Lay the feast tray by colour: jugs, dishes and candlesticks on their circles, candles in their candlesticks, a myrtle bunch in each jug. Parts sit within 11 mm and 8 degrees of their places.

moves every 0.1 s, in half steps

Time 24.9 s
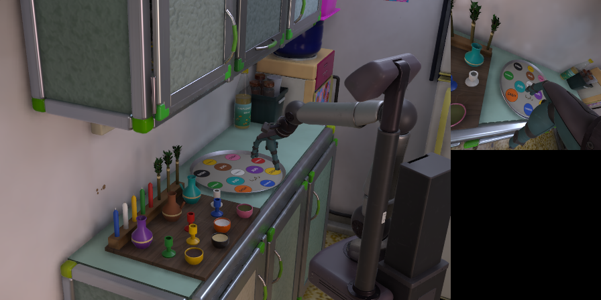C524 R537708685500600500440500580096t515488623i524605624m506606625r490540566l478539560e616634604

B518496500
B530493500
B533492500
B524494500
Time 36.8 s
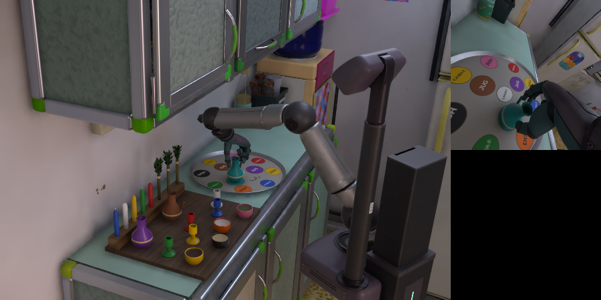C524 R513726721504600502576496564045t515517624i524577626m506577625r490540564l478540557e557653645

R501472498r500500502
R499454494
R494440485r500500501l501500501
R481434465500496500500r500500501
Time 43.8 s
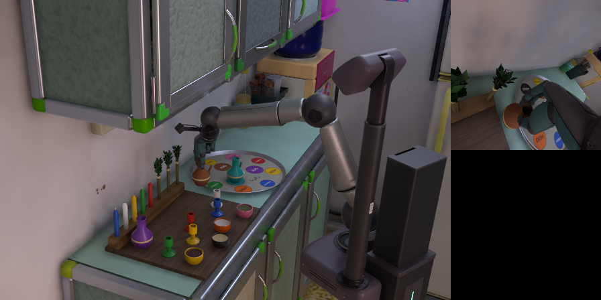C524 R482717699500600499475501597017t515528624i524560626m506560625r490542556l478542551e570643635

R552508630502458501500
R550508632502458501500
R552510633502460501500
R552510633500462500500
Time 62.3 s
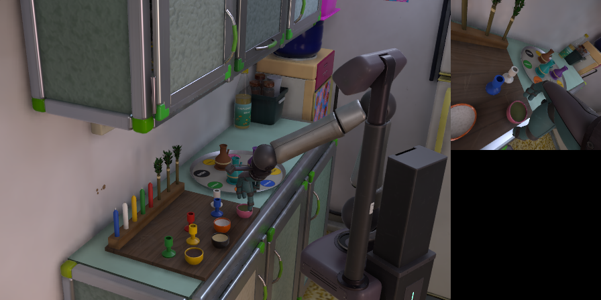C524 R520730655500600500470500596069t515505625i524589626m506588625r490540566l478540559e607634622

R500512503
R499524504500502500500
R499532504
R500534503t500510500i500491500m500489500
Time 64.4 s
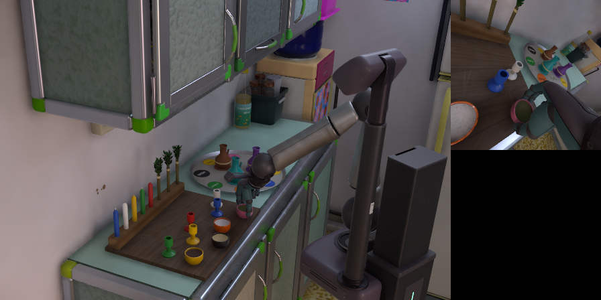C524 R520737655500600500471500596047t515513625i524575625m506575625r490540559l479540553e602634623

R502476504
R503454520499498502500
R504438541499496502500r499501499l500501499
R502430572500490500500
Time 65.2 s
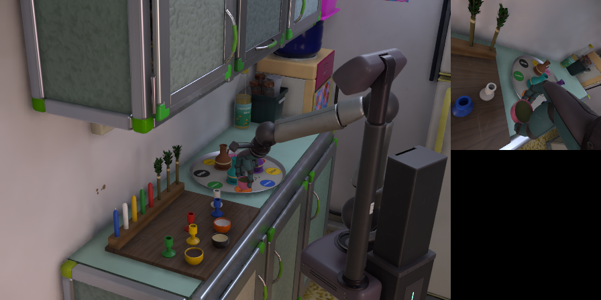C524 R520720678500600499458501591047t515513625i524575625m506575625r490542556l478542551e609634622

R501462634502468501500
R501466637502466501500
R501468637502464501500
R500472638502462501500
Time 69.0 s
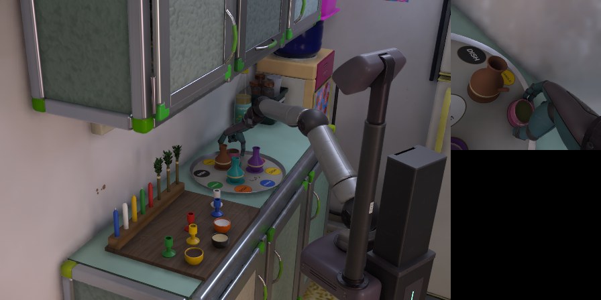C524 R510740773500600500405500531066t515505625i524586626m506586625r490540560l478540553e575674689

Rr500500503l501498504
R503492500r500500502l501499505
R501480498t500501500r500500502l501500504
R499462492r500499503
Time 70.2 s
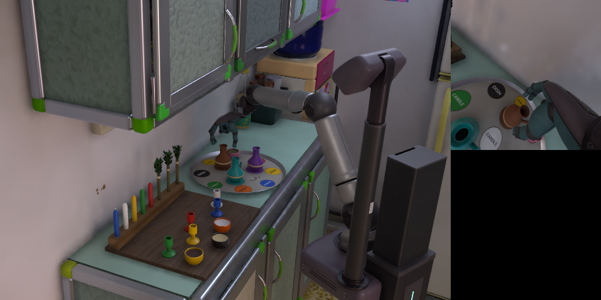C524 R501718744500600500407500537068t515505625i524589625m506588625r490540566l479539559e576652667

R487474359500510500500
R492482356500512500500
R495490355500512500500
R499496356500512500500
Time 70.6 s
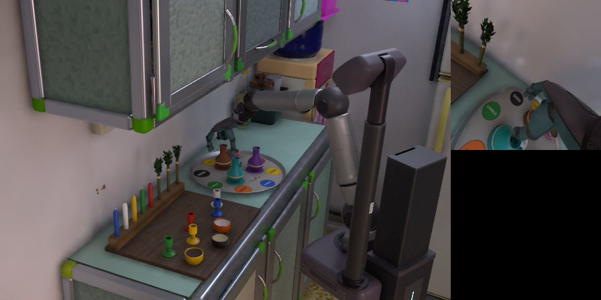C524 R499716720500600500410500543069t515505625i524589625m506588625r490540566l479539559e581642649

R502502356500512500500
R502502356500512500500
R501500354498512499500
R498498355498510499500
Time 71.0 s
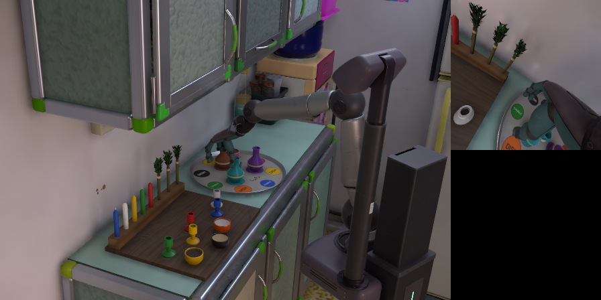C524 R499716695500600500413500550069t515505625i524589625m506588625r490540566l479539559e589636634

R498496355498510499500
R499496356500512500500
R499502356500512500500
R504510357499512502500
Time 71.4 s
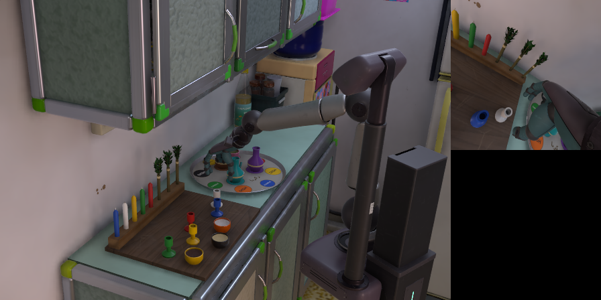C524 R498716674500600501416500554069t515505625i524589625m506588625r490540566l479539559e598634625

R507522359499510502500
R510532362500510500500
R514542367500510500500
R514546377
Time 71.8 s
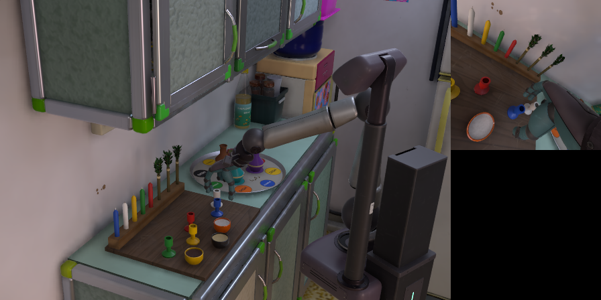C524 R499722648500600501420500560069t515505625i524589625m506588625r490540566l479539559e603634623

R515546391497506500500
R514540413497504500500
R511534436
R509524459500502500500
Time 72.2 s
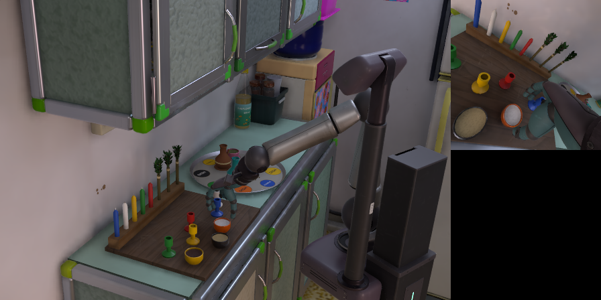C524 R501729634500600500421500561069t515505625i524589625m506588625r490540566l479539559e603634622

R505516476
R504508488
hold
hold
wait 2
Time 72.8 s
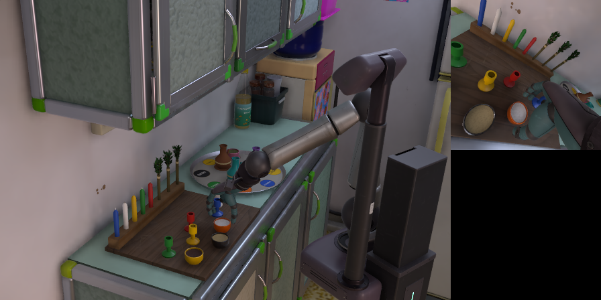C524 R501730631500600500421500562069t515505625i524589625m506588625r490540566l479539559e602634622

hold
R502504501
R503512502
R503524502
R503532502
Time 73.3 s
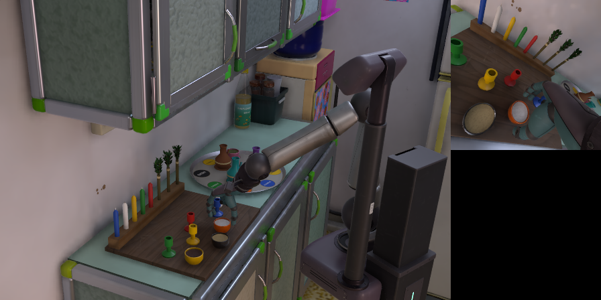C524 R502733632500600500421500562069t515505625i524589625m506588625r490540566l479539559e601634622

R502534501t500510500i500489500m500489500
R502528501t500511500i500488500m500488500
R502518501t500503500i500495500m500495500
Rt500503500i500495500m500495500
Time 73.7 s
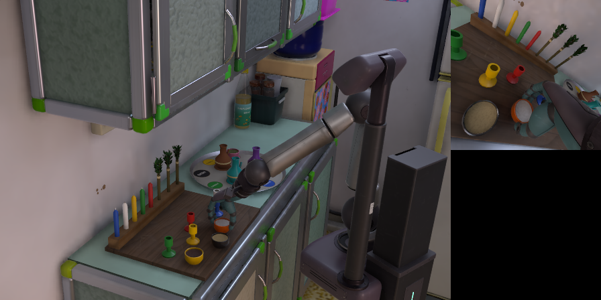C524 R501737632500600500421500562052t515512625i524580626m506580625r490540566l479539559e597634622

Rt500498500i500495500m500499500
Rt500498500m500499500
Rt500500499i499499500m500499500
Rt500506499i499498499m500497499
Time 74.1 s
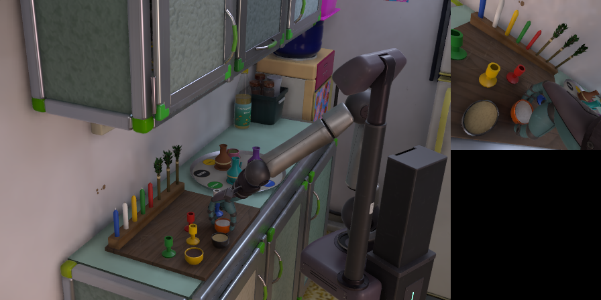C524 R501737632500600500421500562051t515511624i524576626m506578625r490540566l479539559e597634622

Rt501512499i499496499m500494499r500500497l500501498
Rt501514499i500494499m500494499l501500497
Rr500500497l501501497
Rt501514498i499492499m500493498r500500497l501501498
Rr500500497l501500498
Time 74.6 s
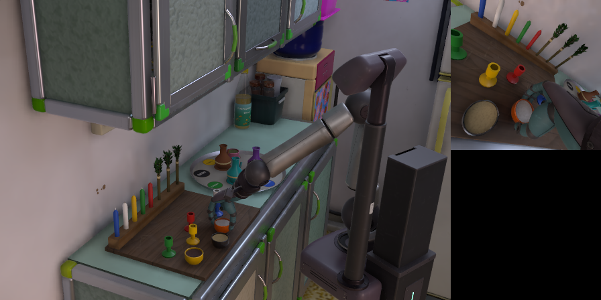C524 R501737632500600500421500562047t515514624i524576625m506576625r490540562l479540556e597634622

Rl500500498
Rr500500497l500500498
hold
Rt501514499r500501497l500501498
R502488501
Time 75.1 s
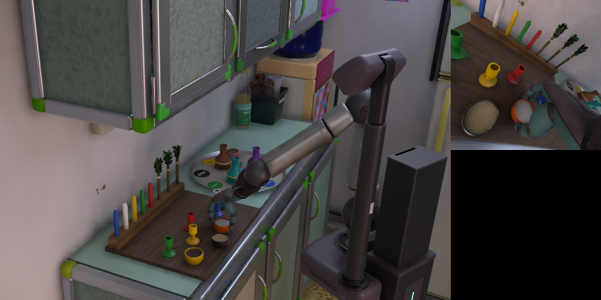C524 R501737632500600500421500562047t515513624i524576625m506576625r490540558l479540553e597634622

R503476502
R509456514r500501499l500501498
R518440529500498500500
R530434556500496500500
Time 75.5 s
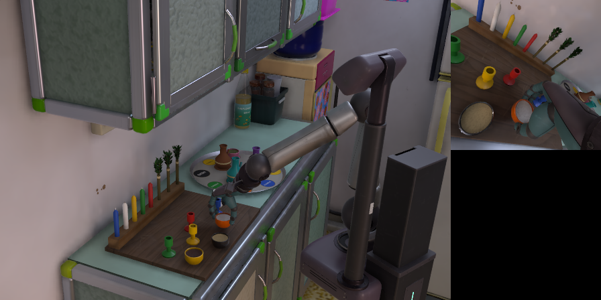C524 R502732633500600500421500562047t515513624i524575625m506576625r490541557l478541551e602634622

R539438578500492500500r499501499
R543454601499486502500
R542472613499482502500
R539494623500480500500
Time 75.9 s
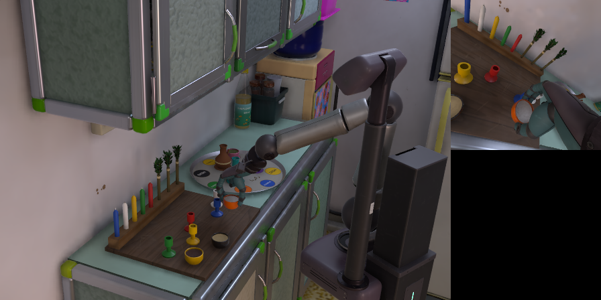C524 R509723648500600499417500556047t515513624i524575625m506576625r490542556l478542551e613634622

R534510627500480500500
R528522627500478500500
R526528628502478501500
R524530629502478501500
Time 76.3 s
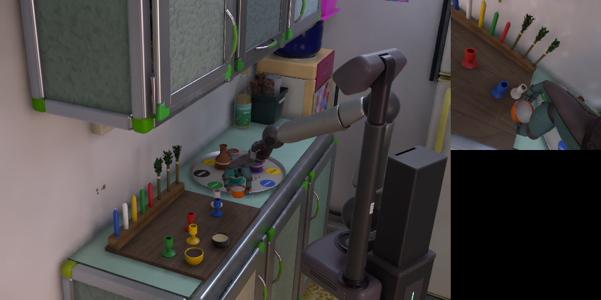C524 R514726669500600499411501546047t515513624i524575625m506576625r490542556l478542551e609634622

R524530629503480500500
R522530625502480501500
R521530617502482501500
R518526602502486501500
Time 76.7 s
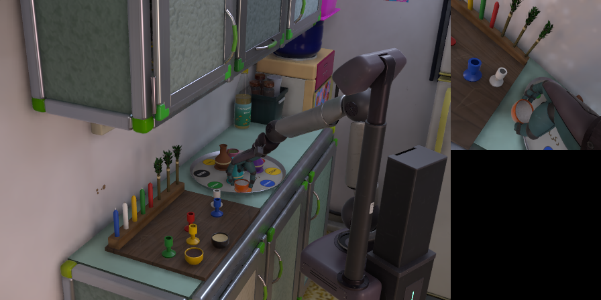C524 R518732690501600499407501536047t515513624i524575625m506576625r490542556l478542551e595635627

R516522585502488501500
R513518563
R510514543
R508508526
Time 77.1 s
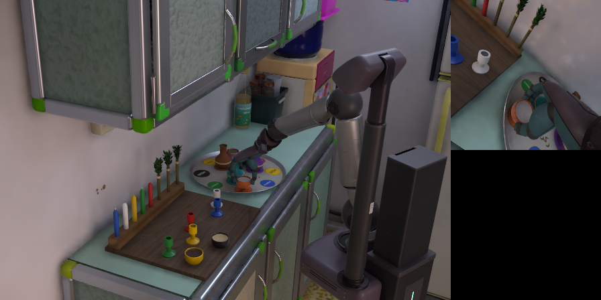C524 R520735702500600499405501531047t515513624i524575625m506576625r490542556l478542551e587637634

R505506514
R504502505
hold
hold
R503498500
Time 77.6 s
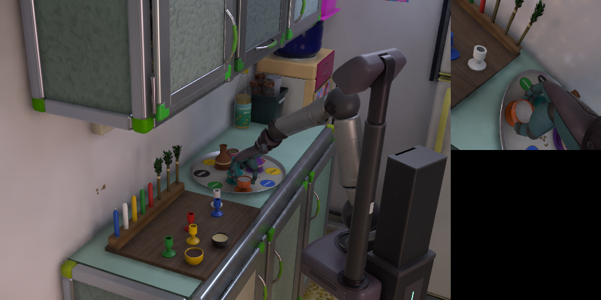C524 R520736705500600500405500531047t515513624i524575625m506576625r490542556l478542551e586637636

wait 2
R501502498
R498510499
R498516499
R498520499
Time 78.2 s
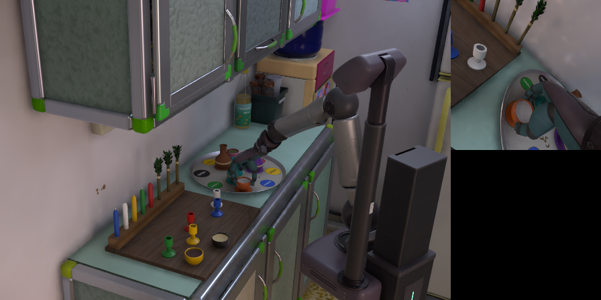C524 R520738705500600500405500531047t515513624i524575625m506576625r490542556l478542551e585638636

R501518498t500508499i500496499m500496499
R501512498502500501500t500501500i500499500m500499500
Rt500498500i500502500m500502500
Rt500496500i500504500m500504500
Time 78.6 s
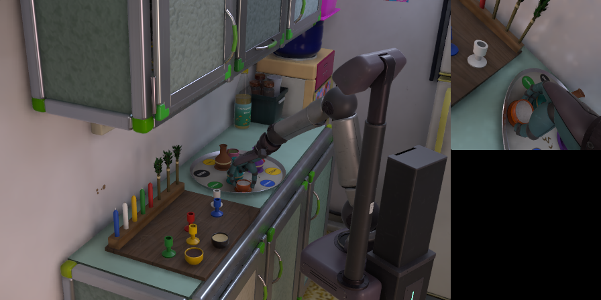C524 R519740705500600500405500531051t515511624i524577625m506577625r490542556l478542551e584638637

Rt500492500i500511500m500511500r500499502l500499501
Rr500499504l500499503
Rt500497500r500499507l501498506
Rt500501500i500502500m500502500r500499506
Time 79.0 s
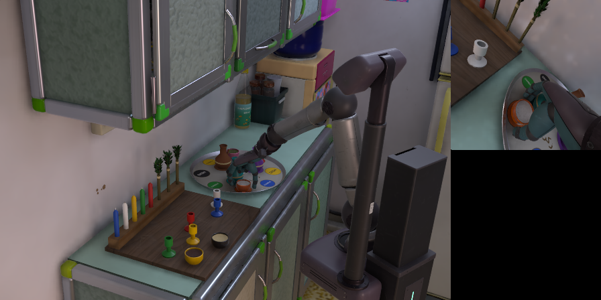C524 R519740705500600500405500531067t515505624i524587625m507587625r490541561l478540555e584638637

Rl500499502
R504488498r500499503l500500502
R502474497r500500502
R501454483r500500502
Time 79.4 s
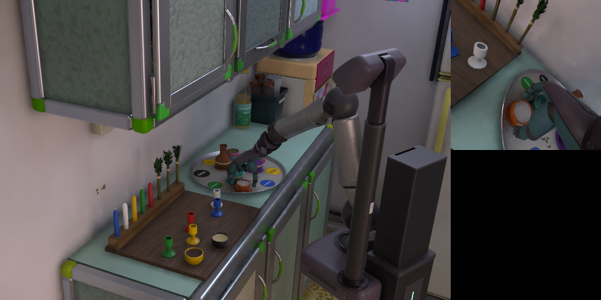C524 R520738704500600500405500531065t515506624i524587625m507587625r490540565l478539558e585638637

R497440465500502500500l500500502
R491436433500510500500r500500501
R486440406500516500500
R484454387500524500500l501500501
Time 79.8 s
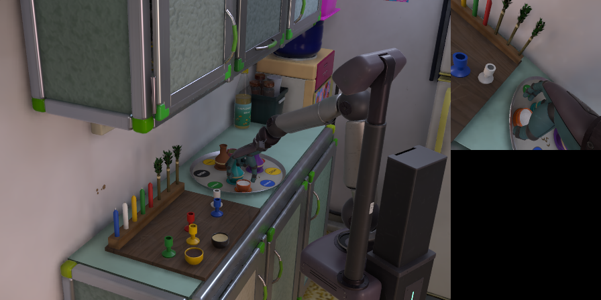C524 R518728693500600500407500537065t515507624i524587625m507587625r490540566l478539559e594635629

R481466380500526500500t500499500i500501500m500501500
R482478383499530502500t500498500i500502500m500502500
R481482387499530502500
R481486390499532502500i500501500
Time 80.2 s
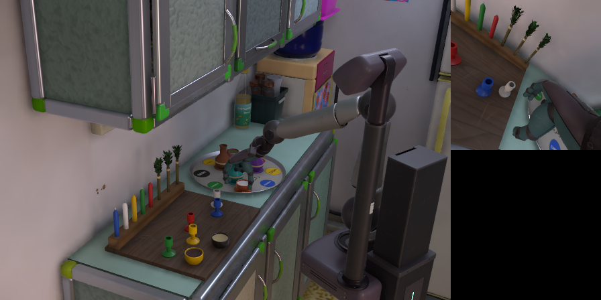C524 R514724673500600500414500551069t515505625i524589625m507589625r490540566l479539560e607634622

R481486387500534500500
R480486381500536500500
R476490376500540500500
R474498369500542500500
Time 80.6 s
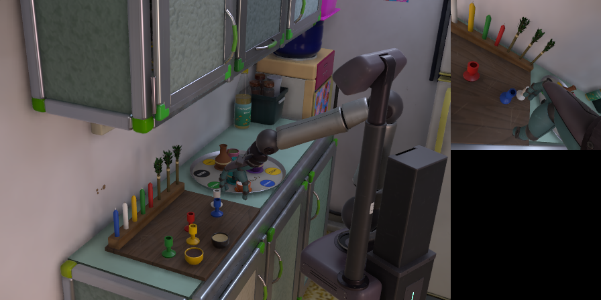C524 R510723653500600500426500568069t515505625i524589625m507589625r490540566l479539560e612634622

R472508365499542502500
R471516364499540502500
R472522365499536502500
R471524370500534500500
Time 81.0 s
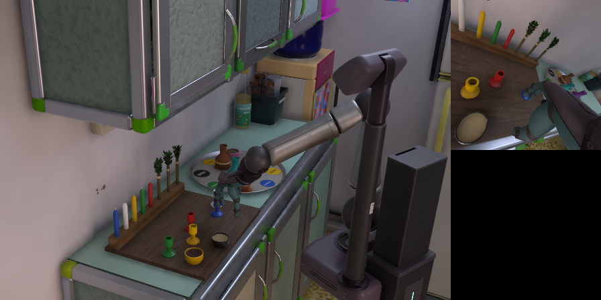C524 R505725630500600500443500582069t515505625i524589625m507589625r490540566l479539560e603634622

R474524382500528500500
R479522399500522500500
R485518421499514502500
R489514441499508502500
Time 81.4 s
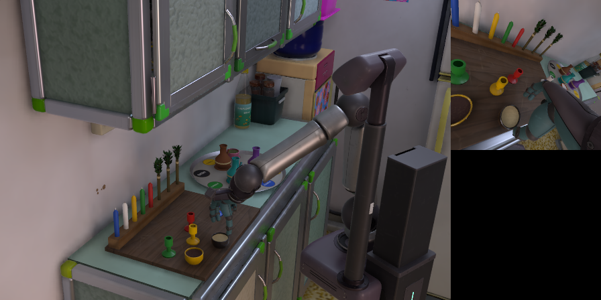C524 R501729614500600501454499589069t515505625i524589625m507589625r490540566l479539560e590635619

R494510465
R497506480
hold
hold
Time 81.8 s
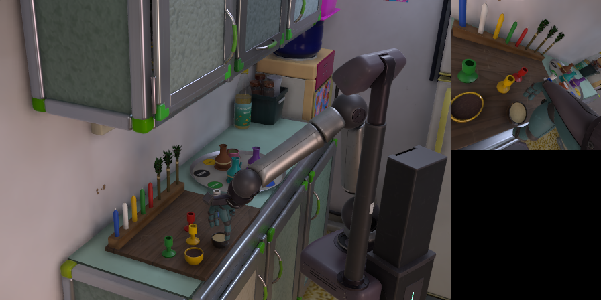C524 R500730610500600500455500589069t515505625i524589625m507589625r490540566l479539560e587636618

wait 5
R504498501
hold
hold
hold
hold
R502508501
